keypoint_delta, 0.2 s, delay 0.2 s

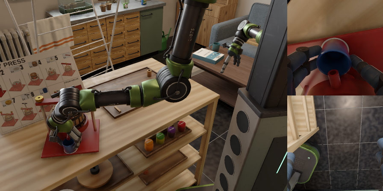R 515 653 1254, -3 100 5, 77 -1 64, 126, tips 0 -75 146, 12 74 147, -12 74 147. L -299 673 650, 5 99 10, -99 4 16, 40, tips 0 29 145, 12 -29 147, -12 -29 147. Base. Camera 718, 0 56 83, 100 0 0

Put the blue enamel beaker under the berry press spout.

R500500500500500500500500500 L500499502515499497486500502t500490498i500508498m500510498 B500500500
